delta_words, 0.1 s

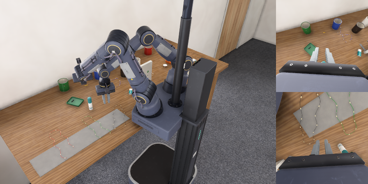R -192 916 1103, 0 100 -2, -93 0 -37, 17. L -335 793 1159, -20 71 68, 96 0 29, 23. Base. Camera 1011, 1 61 80, 100 -1 0

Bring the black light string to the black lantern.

R right 3 up 2 near 3 tipaway 0 L right 4 up 2 near 3 tipaway 0 B459503481
